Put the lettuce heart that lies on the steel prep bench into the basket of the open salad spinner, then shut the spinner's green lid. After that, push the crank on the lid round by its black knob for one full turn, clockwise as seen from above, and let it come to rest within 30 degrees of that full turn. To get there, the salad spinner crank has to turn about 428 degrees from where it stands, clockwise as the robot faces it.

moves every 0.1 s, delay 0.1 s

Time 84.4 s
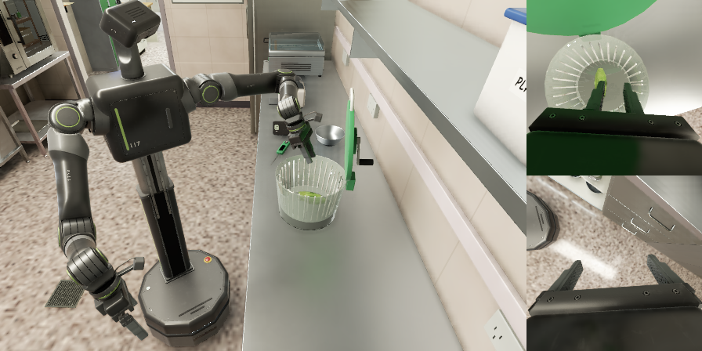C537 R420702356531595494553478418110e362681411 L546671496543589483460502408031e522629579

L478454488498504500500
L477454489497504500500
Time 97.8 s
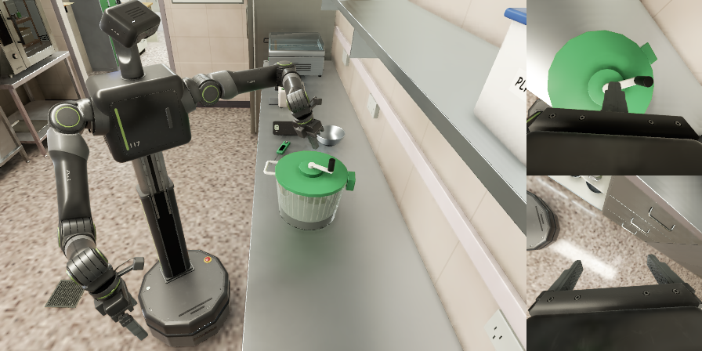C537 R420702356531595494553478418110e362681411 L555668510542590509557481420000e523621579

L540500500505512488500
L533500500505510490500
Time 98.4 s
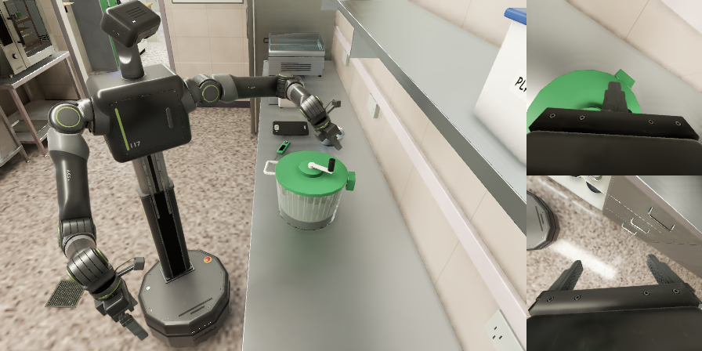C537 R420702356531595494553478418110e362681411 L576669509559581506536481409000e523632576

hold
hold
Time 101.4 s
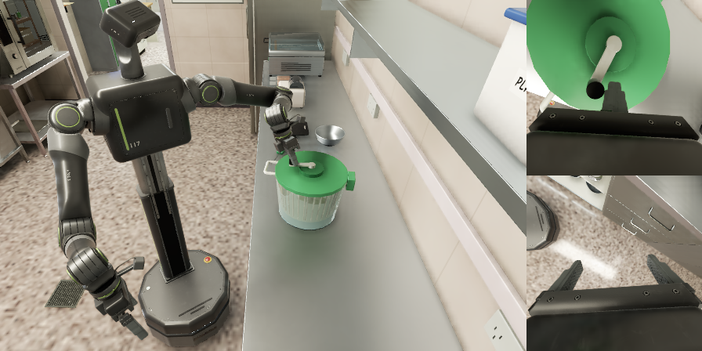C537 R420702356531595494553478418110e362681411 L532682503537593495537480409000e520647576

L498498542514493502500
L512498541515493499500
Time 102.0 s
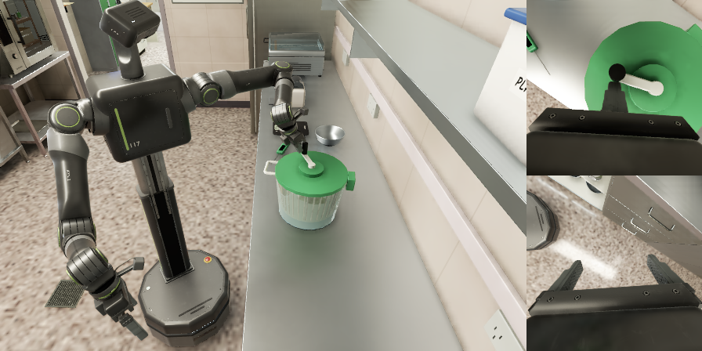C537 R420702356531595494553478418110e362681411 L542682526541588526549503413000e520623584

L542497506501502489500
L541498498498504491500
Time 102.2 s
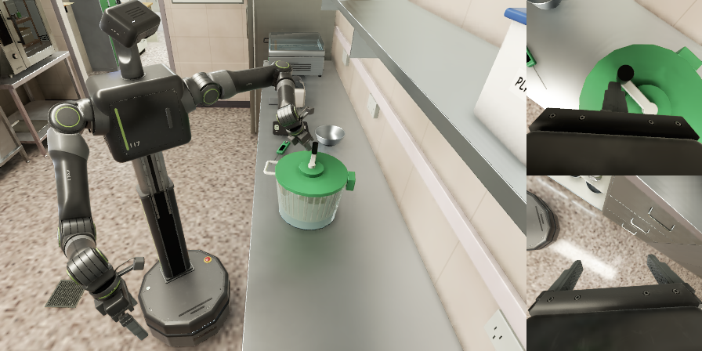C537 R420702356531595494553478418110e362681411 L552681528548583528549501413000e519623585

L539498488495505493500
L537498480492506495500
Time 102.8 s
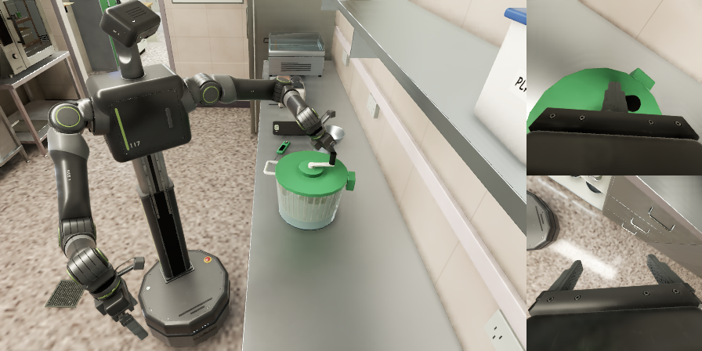C537 R420702356531595494553478418110e362681411 L575681514559580510538483409000e520639580

L497499456493505499500
L487498459493504499500
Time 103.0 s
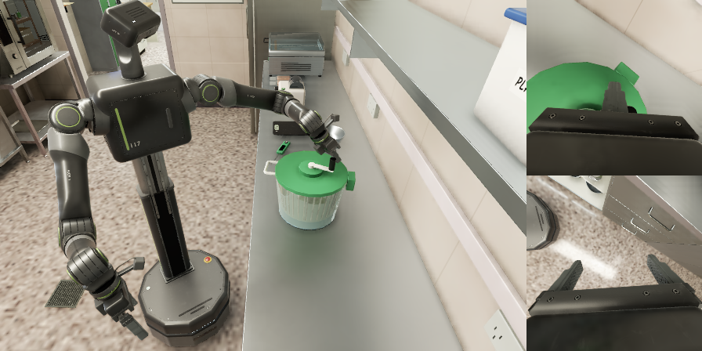C537 R420702356531595494553478418110e362681411 L576681504559581503535479409000e521649572

L479498465494504500500
L474499472494504500500
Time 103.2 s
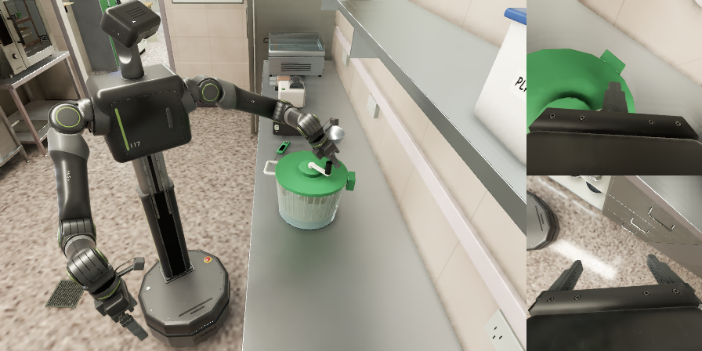C537 R420702356531595494553478418110e362681411 L574681497559581499533475409000e520657565

L473499480494503501500
L475499487495503502500
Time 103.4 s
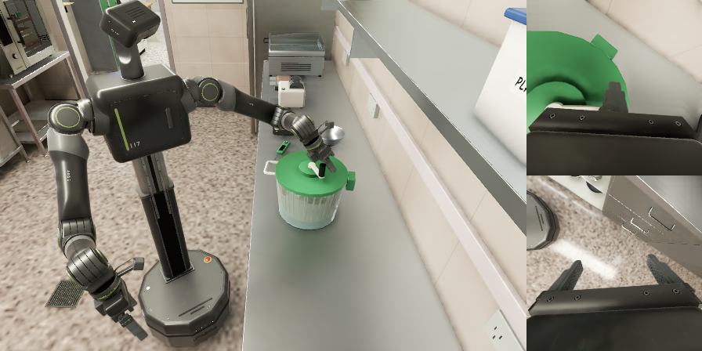C537 R420702356531595494553478418110e362681411 L567681489559581492529470409000e519662561

L478499492496502502500
L481499495497502501500
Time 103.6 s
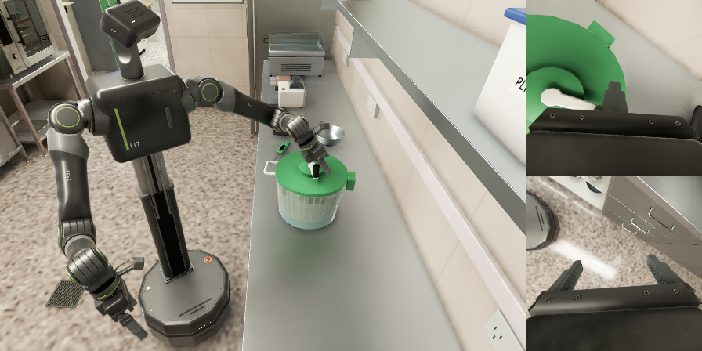C537 R420702356531595494553478418110e362681411 L562681486557581488528467410000e518664560

L485499497
L490499499499501501500
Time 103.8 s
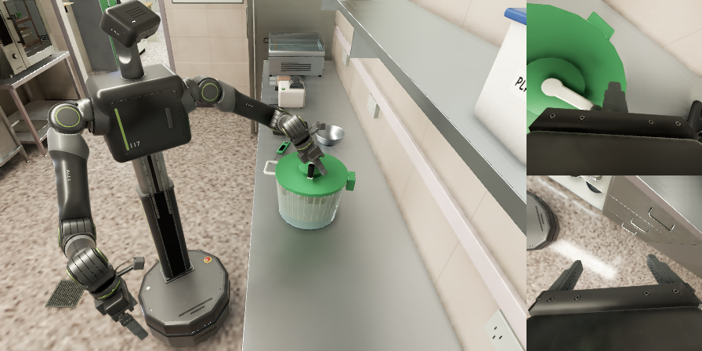C537 R420702356531595494553478418110e362681411 L558681485557581486527466410000e518665560

L494499500
hold
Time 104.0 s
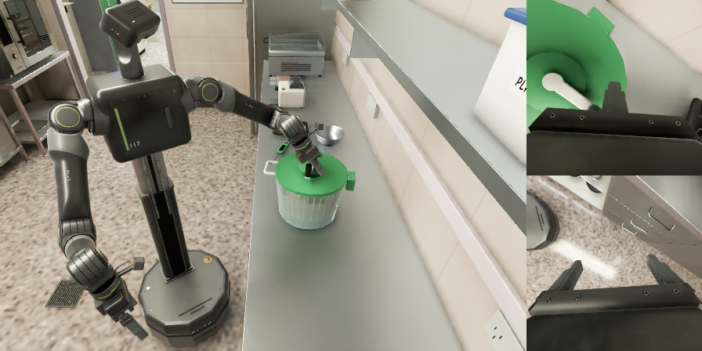C537 R420702356531595494553478418110e362681411 L557681485556582485527465410000e517665560

hold
hold
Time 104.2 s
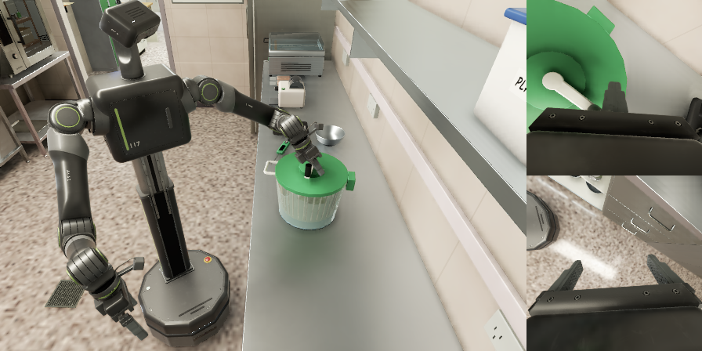C537 R420702356531595494553478418110e362681411 L556681485556582485527465410000e518665560

L502493500
L505485500
L505476499499500500500
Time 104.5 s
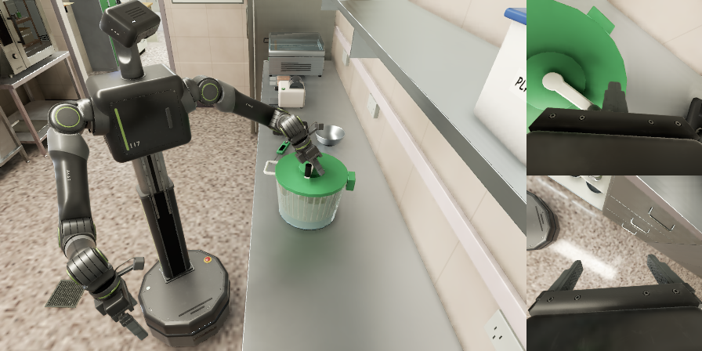C537 R420702356531595494553478418110e362681411 L557680485556582485527466410000e518664560

L503468499498501500540
L496461501498502500540
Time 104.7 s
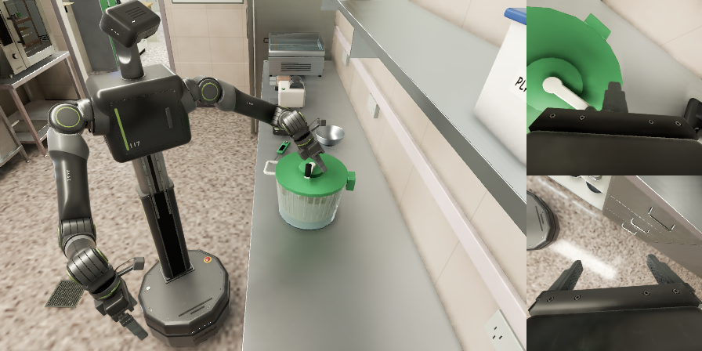C537 R420702356531595494553478418110e362681411 L558676485556582485527465410000e521660560

L487458504498502501540
L477461506498501501540
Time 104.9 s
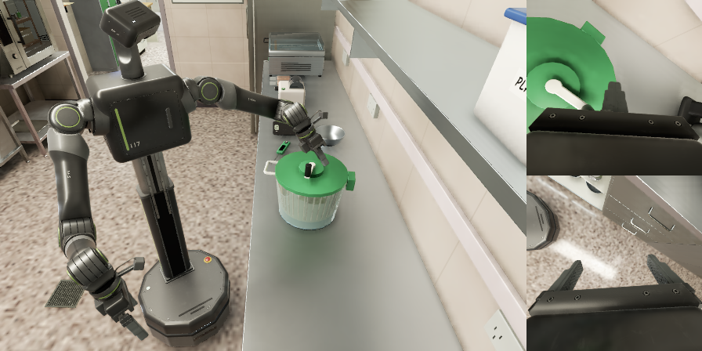C537 R420702356531595494553478418110e362681411 L558668484555582483525464410000e524652561

L470466507498501500540
L471473507498501500540
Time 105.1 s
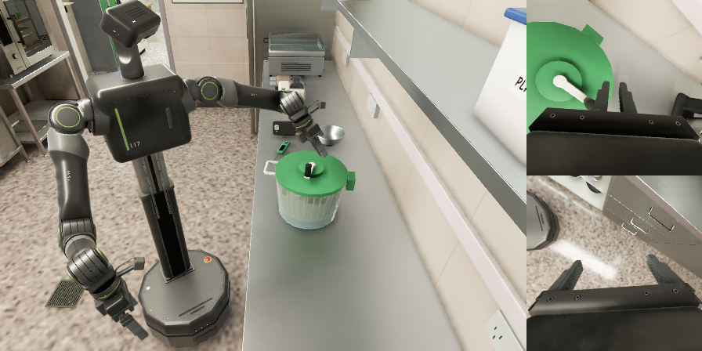C537 R420702356531595494553478418110e362681411 L555661485555582481525463411016e526643563

L475480506498501501532
L481486505
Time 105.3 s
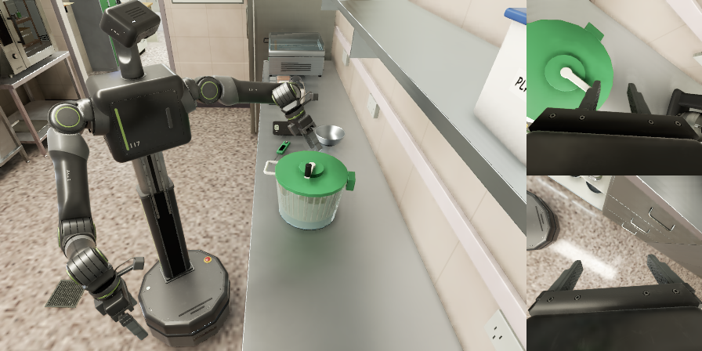C537 R420702356531595494553478418110e362681411 L547653487554581479524461411052e527635566

L487491504
L493495503
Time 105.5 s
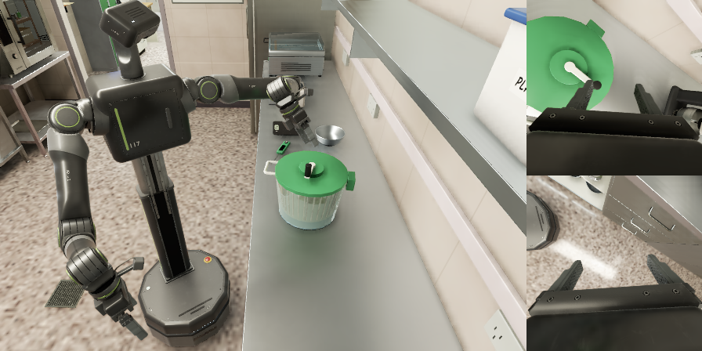C537 R420702356531595494553478418110e362681411 L543650488554581478524461411070e528630567

hold
hold
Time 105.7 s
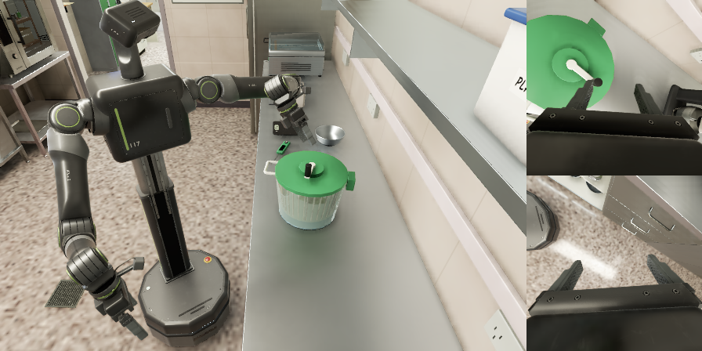C537 R420702356531595494553478418110e362681411 L542649488554582478524461411070e528629567

hold
hold
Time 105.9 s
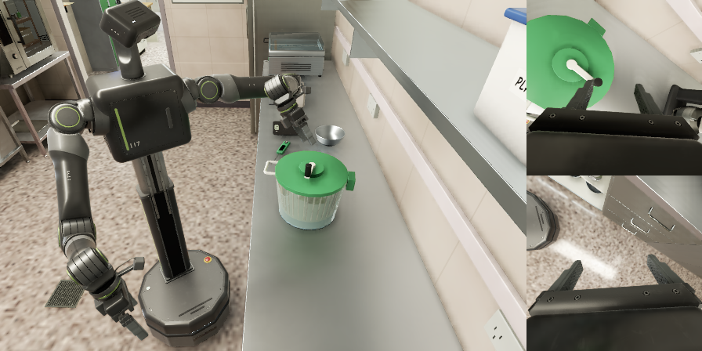C537 R420702356531595494553478418110e362681411 L542649488553582478524461411070e528629567

hold
hold
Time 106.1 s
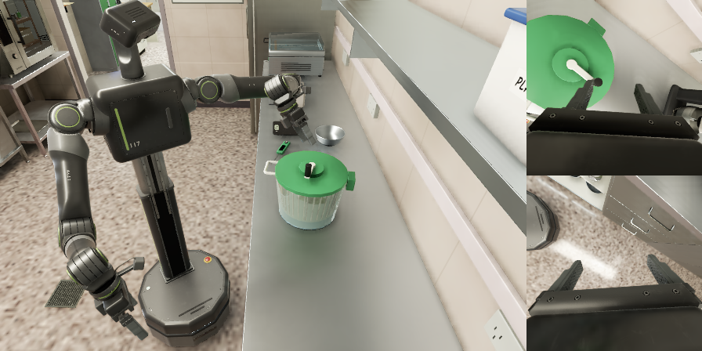C537 R420702356531595494553478418110e362681411 L542649488553582478524461411070e528629567

hold
hold
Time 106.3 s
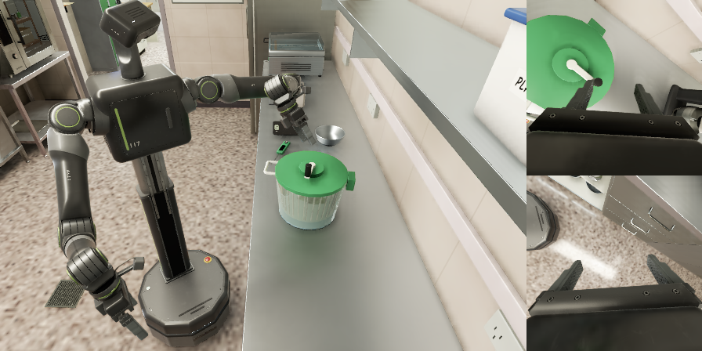C537 R420702356531595494553478418110e362681411 L542649488553582478524461411070e528629567

hold
hold
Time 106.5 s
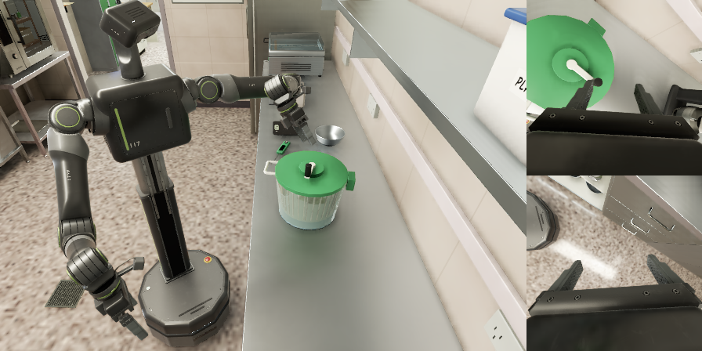C537 R420702356531595494553478418110e362681411 L542649488553582478524461411070e528629567

done
